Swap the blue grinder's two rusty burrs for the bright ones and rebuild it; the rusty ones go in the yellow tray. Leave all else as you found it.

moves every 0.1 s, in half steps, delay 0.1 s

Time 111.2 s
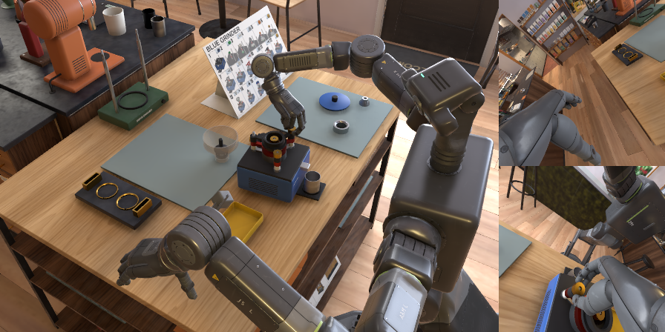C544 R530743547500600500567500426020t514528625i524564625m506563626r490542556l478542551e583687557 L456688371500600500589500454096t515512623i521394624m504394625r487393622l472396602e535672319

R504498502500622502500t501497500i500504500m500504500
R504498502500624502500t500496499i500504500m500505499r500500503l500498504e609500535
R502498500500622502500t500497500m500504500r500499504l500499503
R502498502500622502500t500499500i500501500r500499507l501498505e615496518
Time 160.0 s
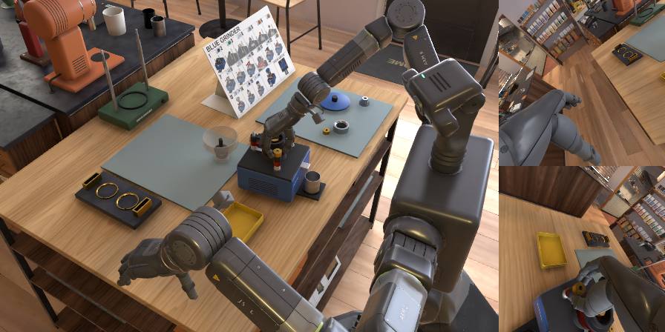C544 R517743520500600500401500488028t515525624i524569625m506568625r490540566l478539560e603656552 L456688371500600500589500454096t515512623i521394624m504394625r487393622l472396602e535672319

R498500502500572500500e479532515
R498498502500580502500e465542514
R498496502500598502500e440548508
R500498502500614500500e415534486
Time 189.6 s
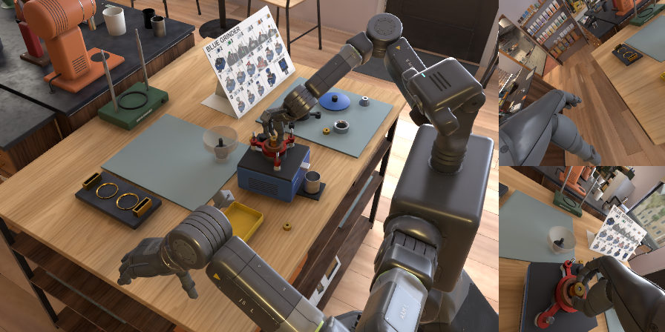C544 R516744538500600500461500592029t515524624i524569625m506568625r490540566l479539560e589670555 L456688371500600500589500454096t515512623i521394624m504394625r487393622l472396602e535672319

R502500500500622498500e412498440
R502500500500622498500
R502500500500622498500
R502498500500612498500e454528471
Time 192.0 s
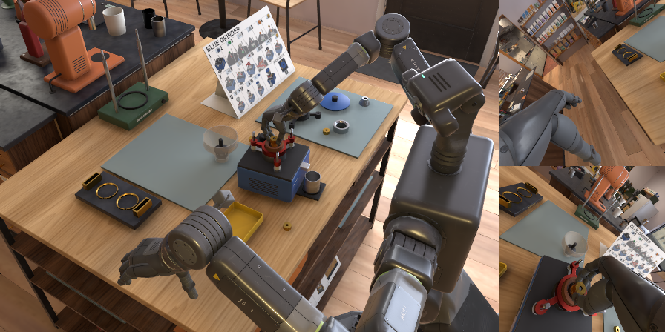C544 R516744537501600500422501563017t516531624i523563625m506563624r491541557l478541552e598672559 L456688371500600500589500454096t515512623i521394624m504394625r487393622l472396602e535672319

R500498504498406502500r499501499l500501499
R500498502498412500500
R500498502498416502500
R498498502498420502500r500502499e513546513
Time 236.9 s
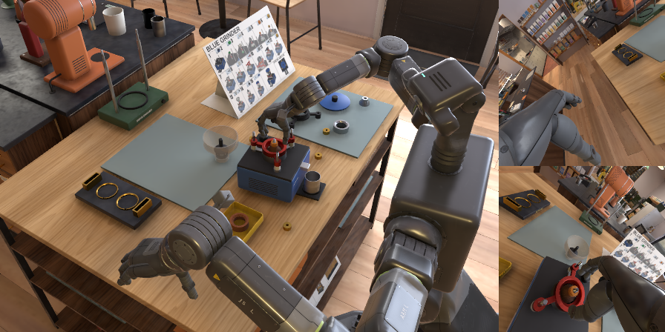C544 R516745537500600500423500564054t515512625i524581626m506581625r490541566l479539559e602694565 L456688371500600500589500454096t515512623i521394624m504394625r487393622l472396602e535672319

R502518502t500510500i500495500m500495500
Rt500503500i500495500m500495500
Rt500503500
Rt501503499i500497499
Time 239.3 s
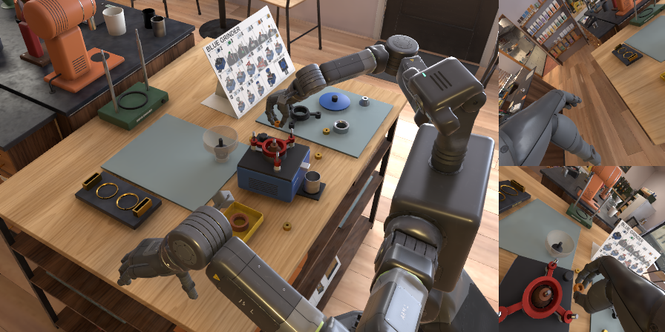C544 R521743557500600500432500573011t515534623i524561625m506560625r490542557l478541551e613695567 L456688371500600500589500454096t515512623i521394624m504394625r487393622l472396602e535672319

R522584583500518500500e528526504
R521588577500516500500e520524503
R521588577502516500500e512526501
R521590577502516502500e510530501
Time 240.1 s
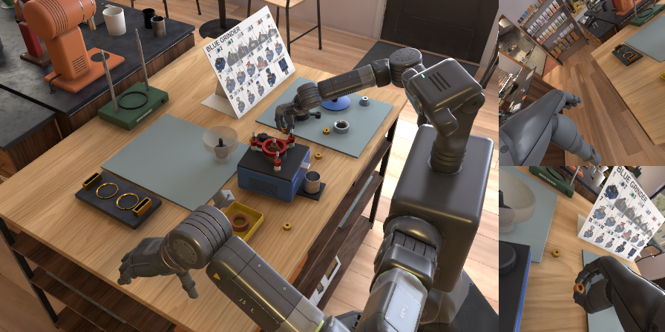C544 R529777587501600500449501586011t515534623i524561625m506560625r490543556l478542551e616706568 L456688371500600500589500454096t515512623i521394624m504394625r487393622l472396602e535672319

R502544506
R502524502
R502516500500500502500
R500510500
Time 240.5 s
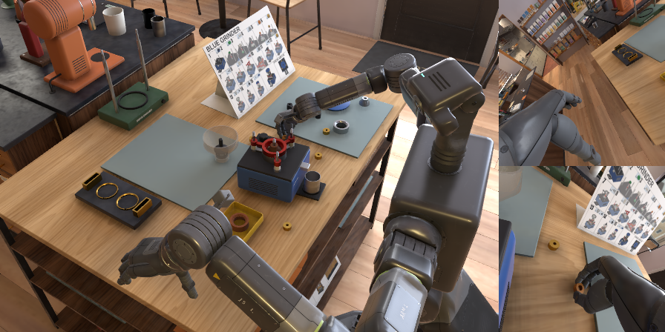C544 R529786588500600500452500588011t516534623i524561625m506560625r490543556l478542551e615709567 L456688371500600500589500454096t515512623i521394624m504394625r487393622l472396602e535672319

hold
hold
hold
Rt500510497i499494498m500496498
R500504500500498498500t500503499i500498499m500499499
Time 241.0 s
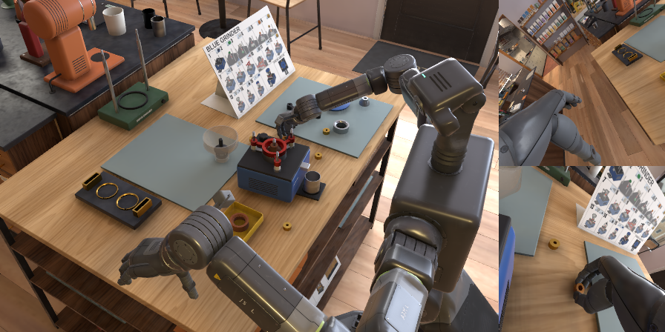C544 R529786588500600500452500588011t515534624i523561625m506560625r490543556l478542551e615709567 L457688371500600500589500454096t515512623i521394624m504394625r487393622l472396602e535672319

Rt500499500i500501500m500501500
R502500500500500500500t500499500i500501500m500501500
R502488500t500498500i500502500m500502500
R502470498t500497500i500503500m500502500
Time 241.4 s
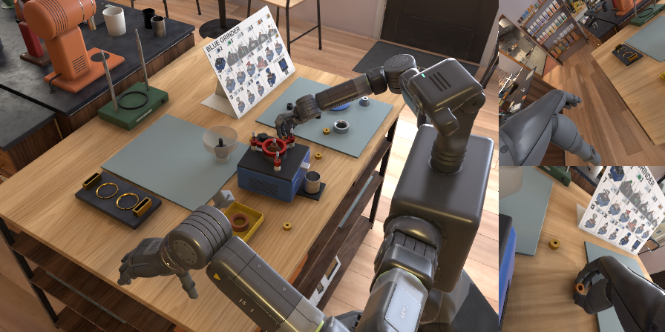C544 R529786588500600500452500588015t515532624i524562625m505562625r490543556l478542551e615709567 L456688371500600500589500454096t515512623i521394624m504394625r487393622l472396602e535672319

R497446492500496500500t500494500i499506500m500506500r500499501l500499501
R495432482498492500500t500494500i500505500m500506500r501497503l500499504e514468503
R491424462500486500500t500495501m501505501r500498506l500499503
R486422445500484500500r500499504l501499505
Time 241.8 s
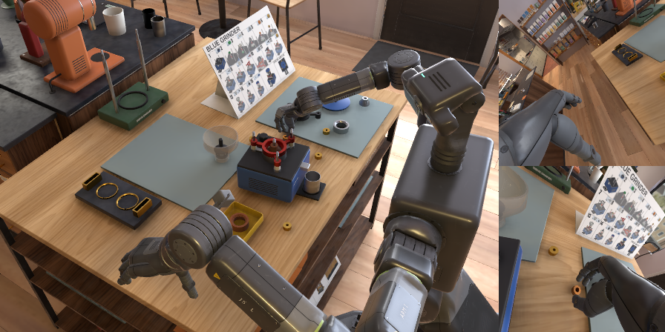C544 R528774585499600500448500585028t515526624i524568625m506569625r490540559l478540554e618704568 L456688371500600500589500454096t515512623i521394624m504394625r487393622l472396602e535672319

R483418433500484498500i500501500r500500503l501499504
R481418433500484498500r500500502l501499504
R481420431498484500500r500500502l500500502
R481422431498484500500r500500502
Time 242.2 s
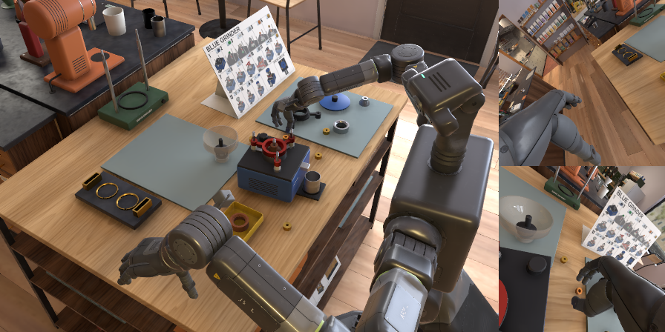C544 R525760573500600501440499580030t515524625i524569625m506569625r490540563l479539558e618701568 L456688371500600500589500454096t515512623i521394624m504394625r487393622l472396602e535672319

R481424427500484500500r500500502l500500501
R481430423500484500500r500500502e472468496
R478442415500484500500
R478454411498484498500
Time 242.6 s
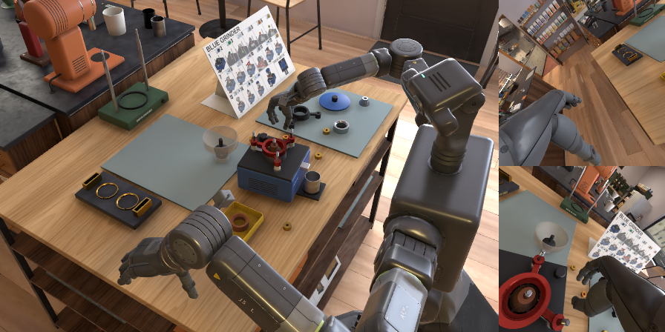C544 R521744556499600501431499572030t515524625i524569625m506569625r490540566l478539560e612694567 L456688371500600500589500454096t515512623i521394624m504394625r487393622l472396602e535672319

R478470415498484498500
R481482425500486500500
R484492441500490500500
R489498459500492500500
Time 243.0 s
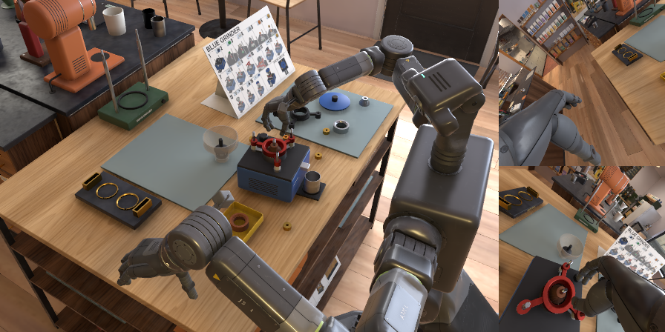C544 R517740542500600501424500565030t515524625i524569625m506569625r490540566l478539560e606692566 L456688371500600500589500454096t515512623i521394624m504394625r487393622l472396602e535672319

R495500478
hold
hold
hold
R502514502e504498502
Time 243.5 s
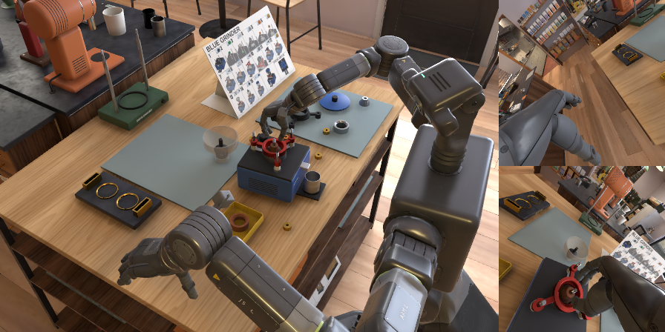C544 R516740537500600500423500564030t515524625i524569625m506569625r490540566l478539560e602692565 L456688371500600500589500454096t515512623i521394624m504394625r487393622l472396602e535672319

R502530502
R502542502
R502542502
R502534502
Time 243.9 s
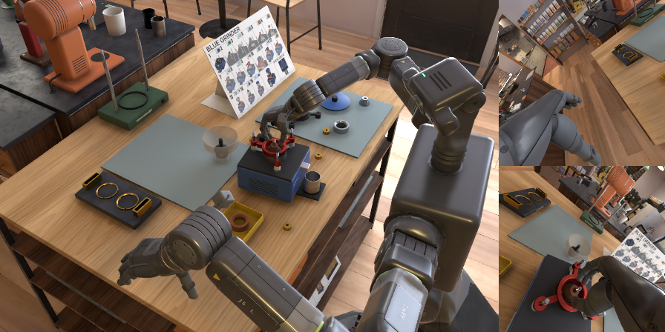C544 R516746537500600500423500564030t515524625i524569625m506569625r490540566l478539560e602693565 L456688371500600500589500454096t515512623i521394624m504394625r487393622l472396602e535672319

R500522502
R502512502
hold
hold
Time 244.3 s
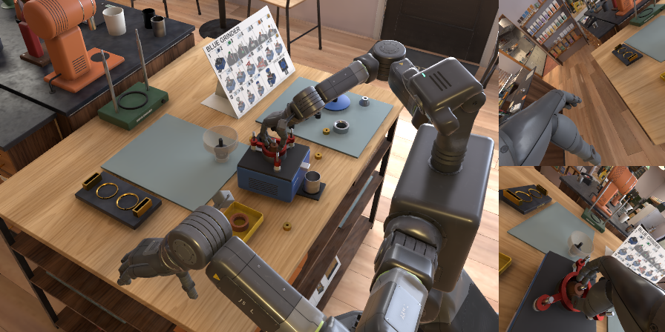C544 R516750537500600500423500563029t515525624i524569625m506569625r490540566l478539560e601696565 L456688371500600500589500454096t515512623i521394624m504394625r487393622l472396602e535672319

Rt500506500i500496500m500495500
Rt500511500i500490500m500489500
R500500502t500505500i500489500
Rt500500499i500496501m500500499
Rt500507498i499500499m500497498
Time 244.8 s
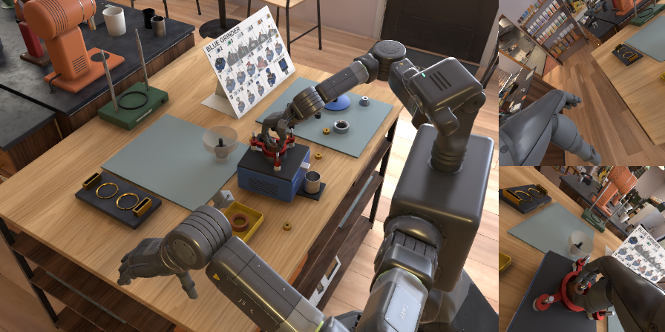C544 R516751538500600500423500564018t515529625i524561626m507562626r490540566l478539560e601696565 L456688371500600500589500454096t515512623i521394624m504394625r487393622l472396602e535672319

Rt501516495i499498498m499495497r500501498l501500498
Rt502520494i499494497m499491497r500500497
R502496502r500500497l501500497
R502488502i499493498r500500497
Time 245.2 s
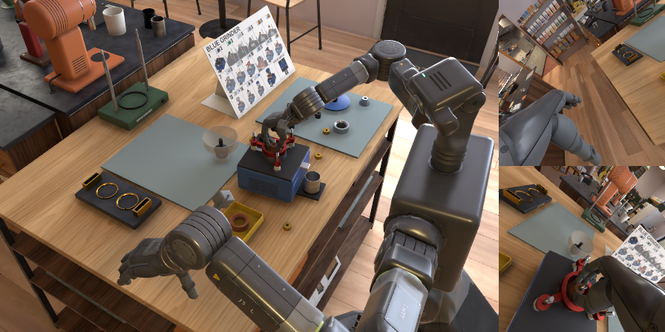C544 R516751537500600500423500564015t515532624i524563625m506563625r490540563l479539558e602696565 L456688371500600500589500454096t515512623i521394624m504394625r487393622l472396602e535672319

R500474502m500489496r500500497l501500497
R500458500t502518494i498492498r500500497
R500448500t502519493i498491497r500500497l500500498
R500442500r500501497l500500498
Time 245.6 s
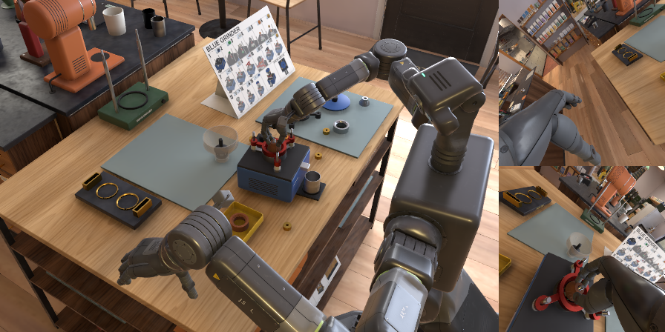C544 R516747537500600500423500564015t515533624i524563625m506563626r490540560l479539555e602694565 L456688371500600500589500454096t515512623i521394624m504394625r487393622l472396602e535672319

R500440498m500489495l500500498e500470496 Le502500500
R491444483498494500500
R477456461500488500500t502518494r500501499l500501499
R462482438500484500500
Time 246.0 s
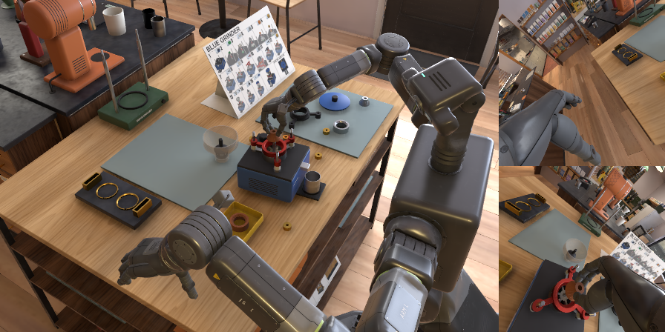C544 R515736536500600500422500563015t515533624i524563625m506563626r490541558l479539553e601689565 L456688371500600500589500454096t515512623i521394624m504394625r487393622l472396602e535672319

R453508421500482500500
R448532415500482500500r499501499l500501499e424504471
R450544415500482500500e424510467
R453550421500484500500e427514465
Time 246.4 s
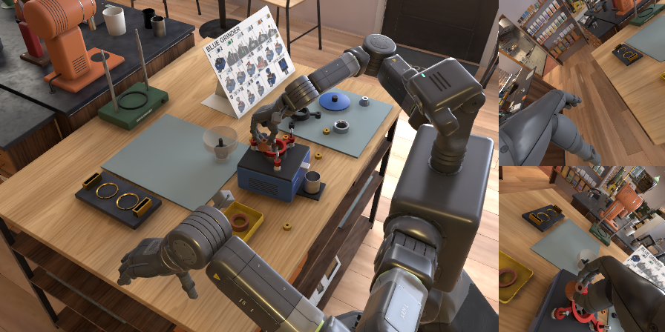C544 R506736522500600500415500553015t515533624i524563625m506563626r490542557l478541552e589688560 L456688371500600500589500454096t515512623i521394624m504394625r487393622l472396602e535672319

R455552423498484500500e431526464
R455552425498482502500e433524458
R457556423500482502500
R455552421500482502500
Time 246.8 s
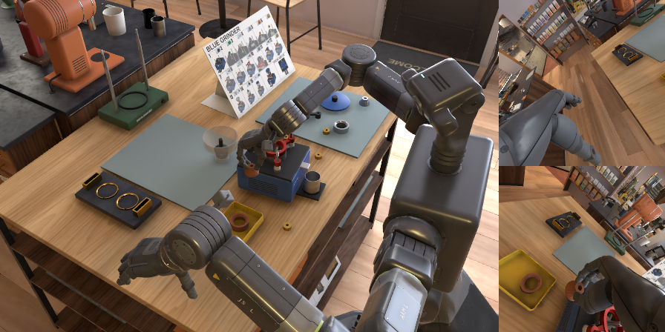C544 R497747506501600500410501543015t515533624i524563625m506563626r490542556l478541551e574692553 L456688371500600500589500454096t515512623i521394624m504394625r487393622l472396602e535672319

R455556421500484500500
R455554421498484500500
R455552425500484502500e444530442
R461546432500484502500e452526445
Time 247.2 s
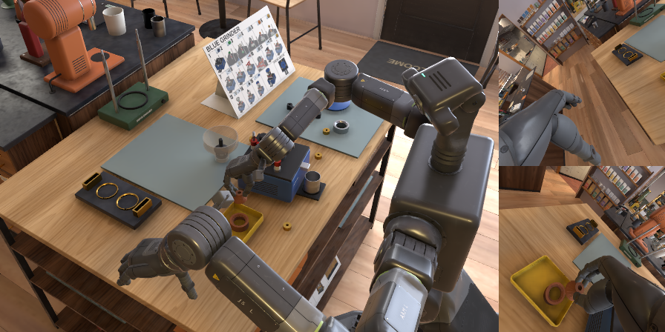C544 R487758490501600500405501532015t515533624i524563625m506563626r490542556l478541551e562699542 L456688371500600500589500454096t515512623i521394624m504394625r487393622l472396602e535672319

R466540440500486502500e461524451
R475530454498490502500e471522460
R482522467498492502500
R491508483
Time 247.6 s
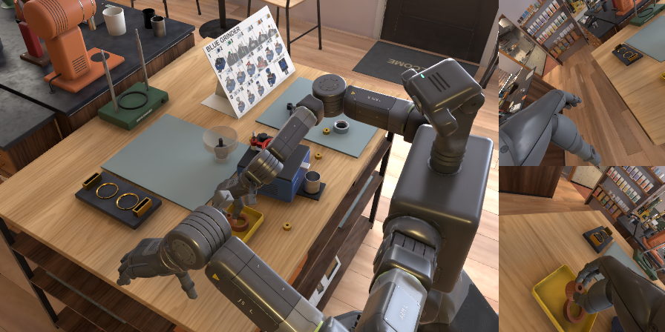C544 R479767477500600500403500523015t515533624i524563625m506563626r490542556l478541551e553705532 L456688371500600500589500454096t515512623i521394624m504394625r487393622l472396602e535671319

R498502494
hold
hold
hold
hold
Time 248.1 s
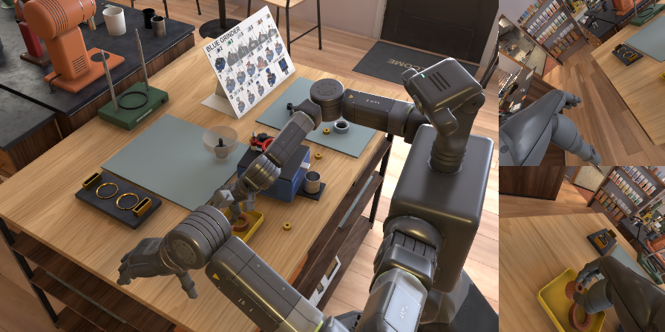C544 R478769475500600500402500521015t515533624i524563625m506563626r490542556l478541551e553705531 L456688371500600500589500454096t515512623i521394624m504394625r487393622l472396602e535671319

hold
R504494500
hold
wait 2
R504518504
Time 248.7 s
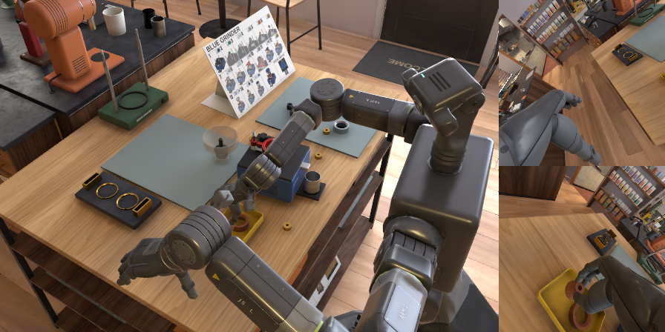C544 R478768475500600500402500521015t515533624i524563625m506563626r490542556l478541551e553705531 L456688371500600500589500454096t515512623i521394624m504394625r487393622l472396602e535672319

R506538506
R506554506
R504554504
R504544502
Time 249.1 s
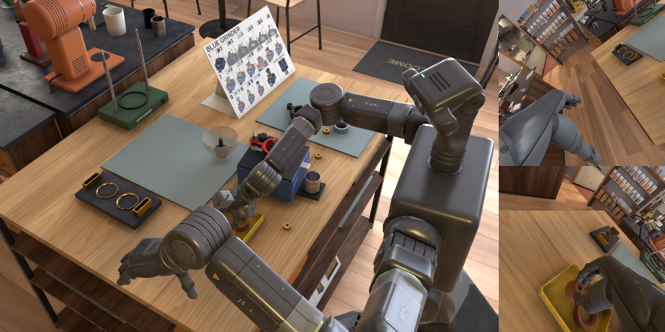C544 R479776476500600500402500521015t515533624i524563625m506563626r490542556l478541551e553709531 L456688371500600500589500454096t515512623i521394624m504394625r487393622l472396602e535672319

R504530500e495512492
R502512500
hold
R502502502
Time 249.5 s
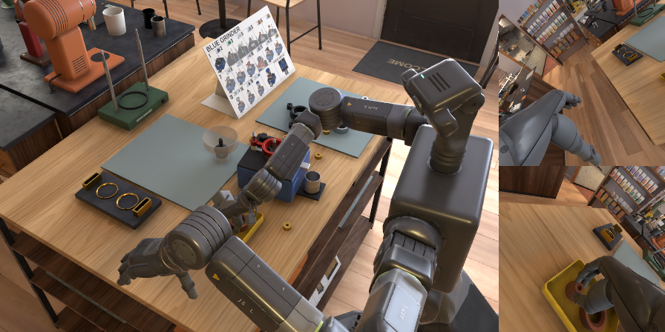C544 R479781476500600500402500521015t515532624i524562625m506562625r490542556l478541551e553712530 L456688371500600500589500454096t515512623i521394624m504394625r487393622l472396602e535672319

hold
hold
Rt500510497i499495498m500495498
R502502502500498498500t500501500i500500501m500500501
Rt500499500i500501500m500501500
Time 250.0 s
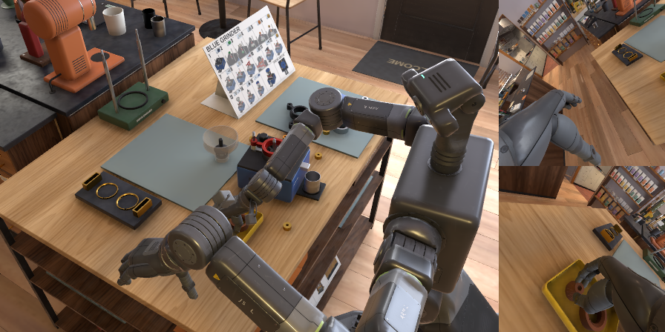C544 R479782476499600500402500521016t515531624i524562625m506562625r490542556l478541551e553712530 L456688371500600500589500454096t515512623i521394624m504394625r487393622l472396602e535672319

R502498502500500500500t500499500i500502500m500502500
R502486502500502500500t500499499i500502499m500503499
R504468504t500498500i500503500m500503500
R509446511500508500500t500495500i500505500m500504500r500500503l500500502
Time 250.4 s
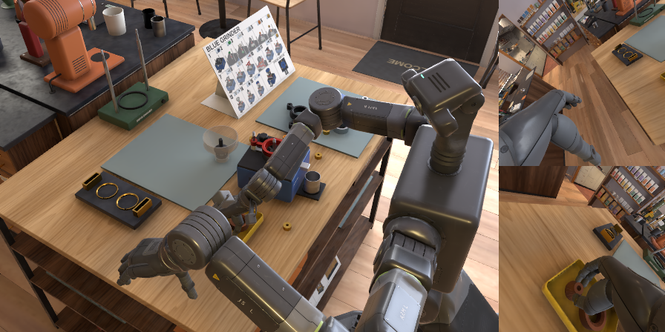C544 R479779476500600500402500521021t515529624i524565625m506565625r490542556l478541551e553711531 L456688371500600500589500454096t515512623i521394624m504394625r487393622l472396602e535672319

R520432525500514500500i500504500r500499504l500499503
R539430545500518500500t500497500i499502500m500502500r501497504l501497504
R554432565500520500500r500499505l501499505e538454552
R563436576500522500500r500500504l501500504e548454559
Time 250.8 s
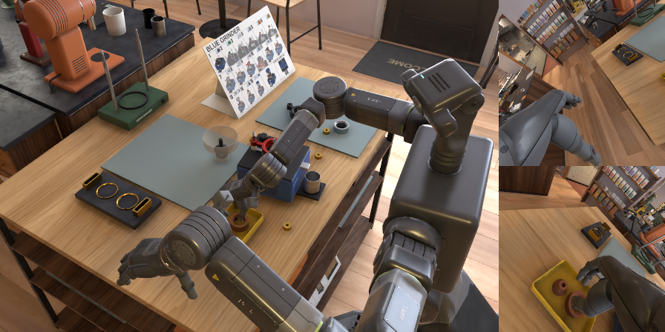C544 R484768482500600500405500530029t515525624i524569625m506568625r490540561l478539555e556706535 L456688371500600500589500454096t515512623i521394624m504394625r487393622l472396602e535672319

R563436578500522500500r500501503e554460559
R563438578500522498500r500500502l500500502e556464552
R561436578500522498500r500500502e562464552
R563434578500524498500e565464550
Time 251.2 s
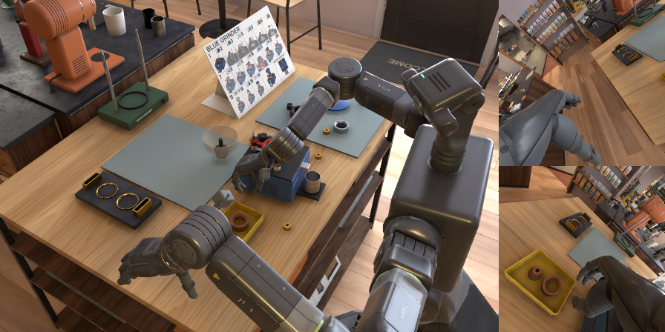C544 R496756497500600500410500544029t515525624i523569625m506568625r490541565l479539559e567698547 L456688371500600500589500454096t515512623i521394624m504394625r487393622l472396602e535672319

R565436578500524498500e567464544
R563438578500522500500e571464539
R563440580500522500500
R568450582500522498500
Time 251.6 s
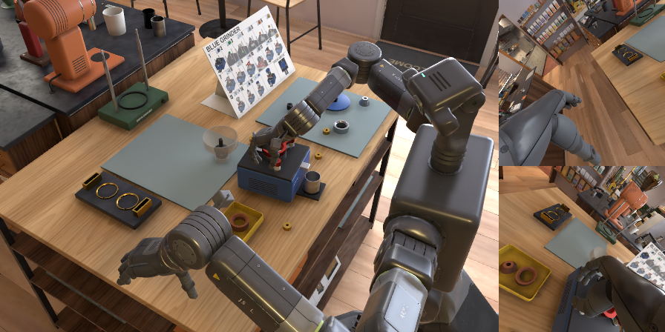C544 R510742514499600500419499559029t515525624i523569625m506569625r490541566l478539559e584690558 L456688371500600500589500454096t515512623i521394624m504394625r487393622l472396602e535671319

R570460586500522498500
R572472589500522498500
R572486591500524498500
R574496591500524500500e598508522
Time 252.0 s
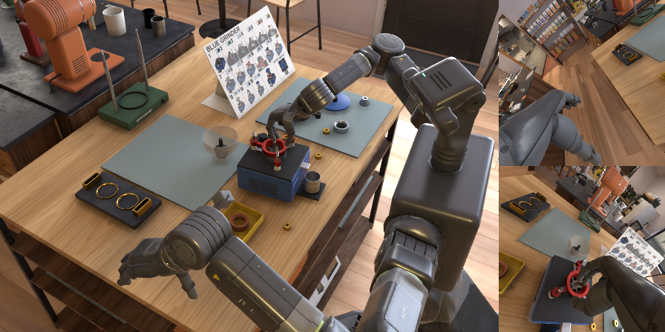C544 R522737529500600500428500569029t515525624i523569625m506568625r490541566l478539559e598689564 L456688371500600500589500454096t515512623i521394624m504394625r487393622l472396602e535672319

R574504591500522500500e599510515
R572514589502522500500e599514511
R572520589502522498500
R572526589500522498500
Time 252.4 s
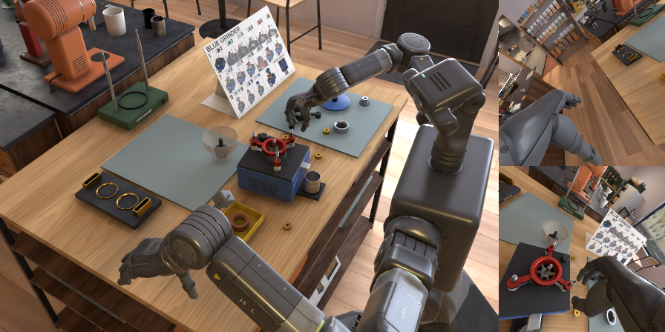C544 R536738547499600500440500580029t515525624i523569625m506569625r490541566l478539559e618692567 L456688371500600500589500454096t515512623i521394624m504394625r487393622l472396602e535672319

R570528590500522500500
R570530588500522500500
R570530588500522500500
R570530590500522500500
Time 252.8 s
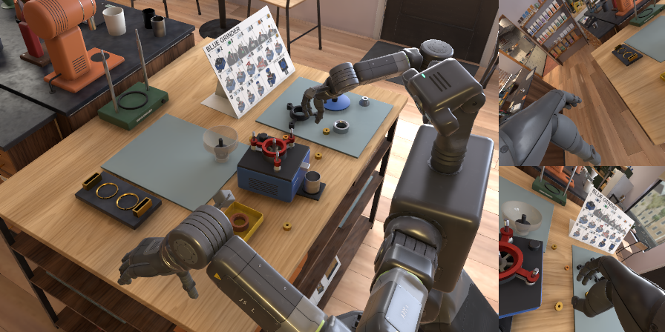C544 R550744564500600500452500588029t515525624i523569625m506569625r490541566l478539559e636697567 L457688371500600500589500454096t515512623i521394624m504394625r487393622l472396602e535672319

R570530588500522500500
R570530588502524500500
R570530588502522498500
R570528590500522500500
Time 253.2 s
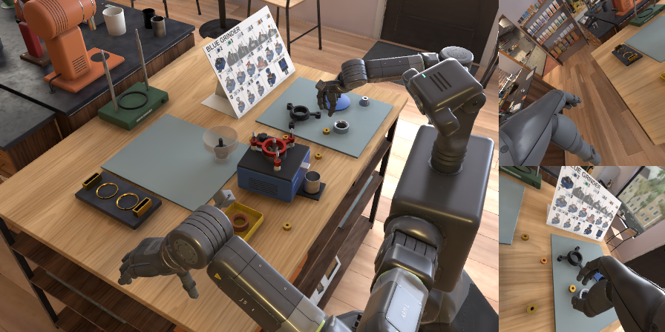C544 R564750582500600500467500594029t515525624i523569625m506569625r490541566l478539559e651701563 L457688371500600500589500454096t515512623i521394624m504394625r487393622l472396602e535672319

R570528588500522500500
R570530588500524500500
R568530586502522500500
R568530588502522500500
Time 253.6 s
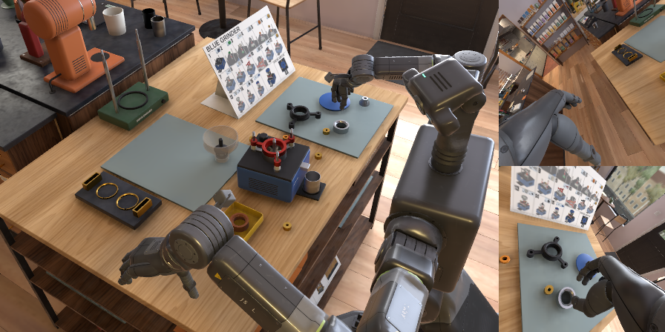C544 R578756599500600499481501598029t515525624i523569625m506569625r490541566l478539559e660702558 L457688371500600500589500454096t515512623i521394624m504394625r487393622l472396602e535672319

R570530588502522500500
R570530588500522500500e510508493 Le498500500
R570528588500522500500
R566526588500522500500
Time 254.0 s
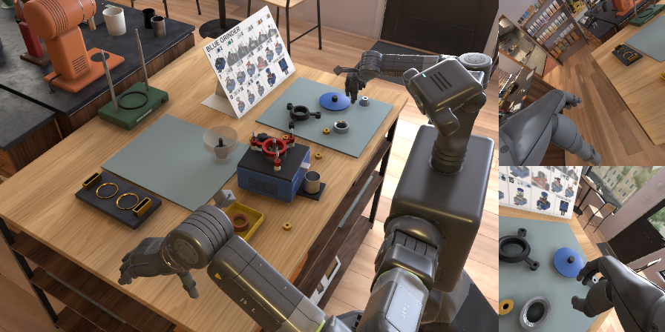C544 R592762616500600499496501600029t515525624i523569625m506569625r490541566l478539559e664702556 L457688371500600500589500454096t515512623i521394624m504394625r487393622l472396602e535672319

R568530586502522498500
R561528580502522498500
R555522569502518500500
R542516553502514500500
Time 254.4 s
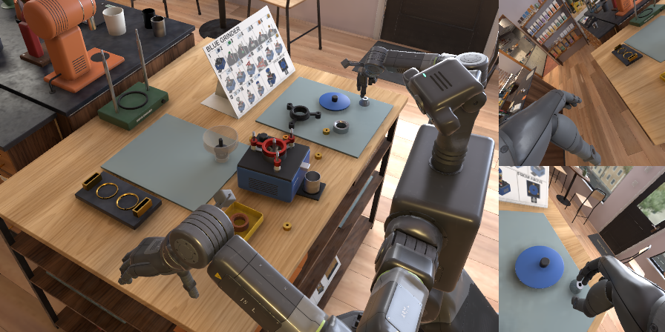C544 R607768634500600500512500599029t515525624i523569625m506569625r490541566l478539559e661703558 L457688372500600500589500454096t515512623i521394624m504394625r487393622l472396602e535672319

R529512538502510500500
R513506521
hold
R498498500500500500500
